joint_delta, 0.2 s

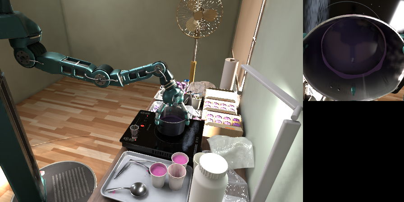R joints 35 70 39 -15 -72 -157, 607 -396 142, 0 0 -100, -54 84 0, 139, tips 0 -80 152, 68 39 153, -64 37 153. Torso joints 522. Camera 145 -1061 687, 41 77 -50, 89 -46 1

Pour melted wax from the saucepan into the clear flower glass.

R500459626482449494485t500529505i467481505m534480502
